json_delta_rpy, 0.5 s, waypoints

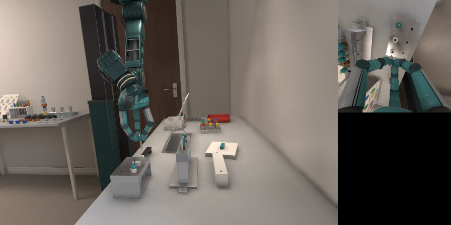R 214 -408 145, 0 0 -100, -98 19 0, 6, tips 0 -21 151, 5 3 154, -6 3 153. Base. Camera 459 -938 317, -25 95 -18, 97 24 -7

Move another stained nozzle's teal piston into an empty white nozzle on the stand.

{"arm": {"position": {"x": 0.2, "y": -3.7, "z": -26.7}, "grip": 0.07, "thumb": {"thumb_x": 0.0, "thumb_y": 10.8, "thumb_z": -4.7}, "index": {"index_x": -18.6, "index_y": -10.7, "index_z": -13.6}, "middle": {"middle_x": 18.7, "middle_y": -10.8, "middle_z": -12.8}}, "base": {"forward": -0.1, "left": 0.0, "turn_left": 0.0}}
